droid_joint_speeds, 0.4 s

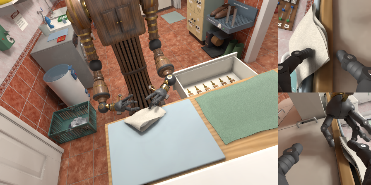R joints 5 6 63 98 -77 -100, 505 -65 151, 27 96 -5, 21 -1 98, 78, tips 0 -49 145, 23 103 129, 0 48 147, -23 103 129. L joints 3 -4 78 79 -51 -81, 590 19 183, 60 -78 -18, -29 1 -96, 41, tips 0 30 145, 23 -102 129, 0 -28 147, -23 -101 131. Torso joints 825. Camera 1169 -10 934, -70 -1 -71, 22 95 -23

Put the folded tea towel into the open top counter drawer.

[0.00, 0.00, 0.00, 0.00, 0.00, 0.00, 0.38, 0.000, 0.000, 0.000, 0.000, 0.000, 0.000, 0.000, 0.000, 0.000, 0.000, 0.000, 0.000, -0.02, -0.01, 0.09, -0.13, -0.01, 0.23, 0.76, 0.000, -0.012, -0.003, 0.000, 0.000, 0.002, 0.000, 0.012, -0.003, 0.000, 0.002, 0.002, 0.000]
